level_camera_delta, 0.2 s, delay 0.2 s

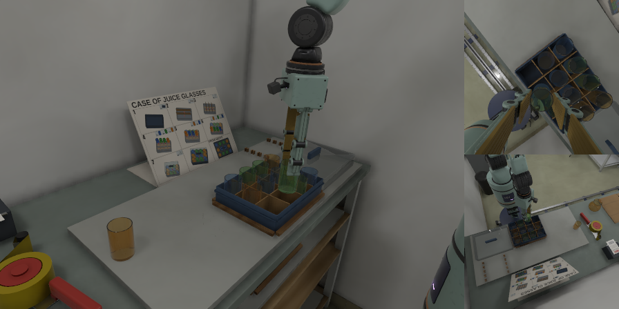R 179 341 741, 0 100 0, -9 0 100, 52. Camera 1363, 2 40 91, 100 -5 0

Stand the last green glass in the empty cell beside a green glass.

R499556500500500500490
